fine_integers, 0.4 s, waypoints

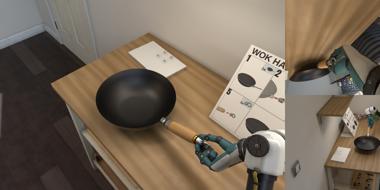R 541 -247 125, 51 82 -27, -53 5 -85, 16, tips 14 31 124, 24 62 125, 6 62 125, -10 43 56, -22 42 51. Base. Camera 148 -221 732, 63 25 -74, 34 -94 -3
54141,-24657,12544,-15992,9273,-407,1574,1399,3093,12383,2358,6155,12496,628,6179,12476,-970,4316,5570,-2195,4196,5083,0,0,0

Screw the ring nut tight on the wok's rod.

54141,-24657,12544,-17073,6956,-2041,2187,1415,2689,12422,2362,6569,12526,629,6585,12498,-980,4340,5558,-2163,4196,5079,-15,-31,0
